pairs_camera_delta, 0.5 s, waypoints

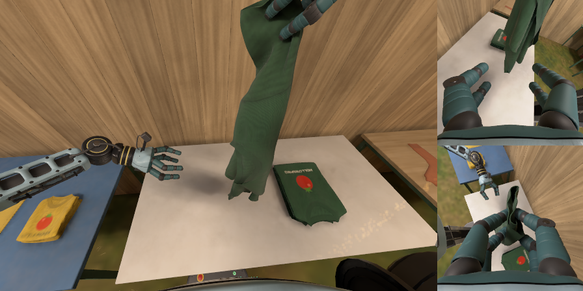R 98 -198 226, -56 30 77, 29 -80 53, 0, tips 19 -2 131, 19 11 132, -19 8 132, -19 -8 132. L -147 65 510, 87 22 43, 27 52 -81, 69, tips 19 43 131, 19 -43 131, -19 -43 131, -19 43 131. Base. Head -5 48. Camera 838, 0 -67 -74

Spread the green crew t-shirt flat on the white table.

R: position x=+0 y=+0 z=+0 rotation rx=+4.6 ry=-8.0 rz=-14.4 grip=+1 thumb thumb_x=+0 thumb_y=+30 thumb_z=-23 index index_x=+0 index_y=-45 index_z=-36 middle middle_x=+0 middle_y=-43 middle_z=-37 ring ring_x=+0 ring_y=+43 ring_z=-37 | L: position x=+6 y=+14 z=+11 rotation rx=-1.3 ry=+0.7 rz=+0.6 grip=+1 thumb thumb_x=+0 thumb_y=+0 thumb_z=+0 index index_x=+0 index_y=+0 index_z=+0 middle middle_x=+0 middle_y=+0 middle_z=+0 ring ring_x=+0 ring_y=+0 ring_z=+0 | base forward=+0 left=+0 turn_left=+0.0
